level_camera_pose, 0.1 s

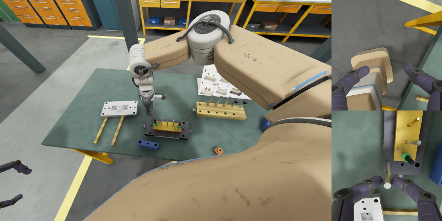R -81 512 343, 0 100 0, -11 0 -99, 14, tips 0 -15 144, 0 16 146. L -491 460 6, 1 100 0, -25 0 97, 58, tips 0 38 145, 0 -37 146. Base. Head -24 56. Camera 631, 0 83 56, 100 0 0
R480628336500600500489500401014t500500500i500500500 L377615251501600500475500597058t500500500i500500500 B500500500 E500500

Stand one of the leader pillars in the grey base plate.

R480628336500600500489500401021t500496502i500504501 L377615251500600500475500597058
